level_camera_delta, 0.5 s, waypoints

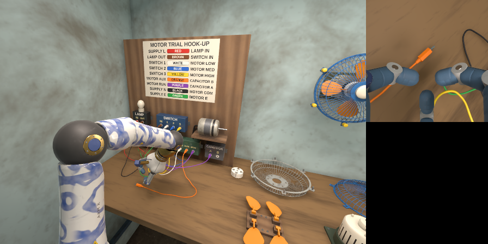R -158 475 614, -51 83 23, -2 -28 96, 22, tips 0 -19 132, 16 10 132, -16 9 132. Base. Camera 547, 1 33 94, 100 -2 0

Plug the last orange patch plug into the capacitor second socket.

R493523495499493499499t500500500i500500500m500500500 B500500500
